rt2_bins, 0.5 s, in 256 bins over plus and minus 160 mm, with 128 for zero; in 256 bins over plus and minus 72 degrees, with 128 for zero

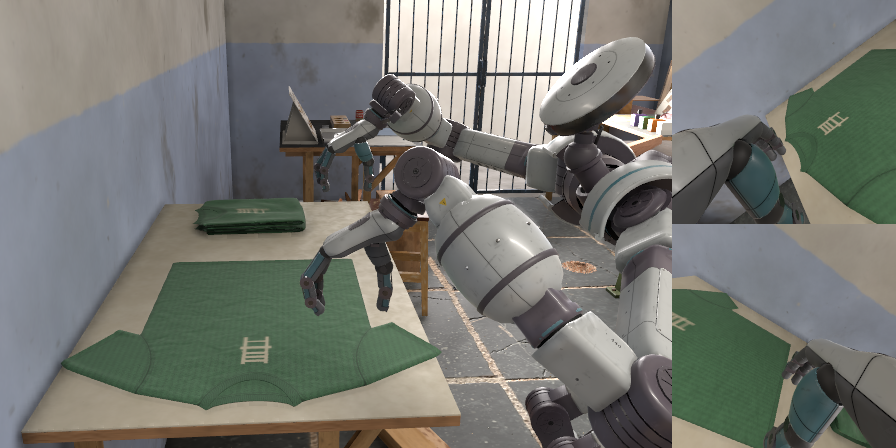R 689 -219 245, 0 0 -100, 100 2 0, 86, tips 22 4 153, 30 111 155, 6 111 154. L 666 388 200, 0 0 -100, -100 -2 0, 86, tips 22 -4 153, 30 -111 155, 6 -111 154. Base. Camera 654 1377 658, 4 -95 -31, -100 -4 1

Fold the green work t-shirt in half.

0 157 112 90 128 128 131 110 128 132 128 128 124 128 128 124 128 145 111 98 128 128 132 110 128 124 128 128 132 128 128 132 128 128 128 128
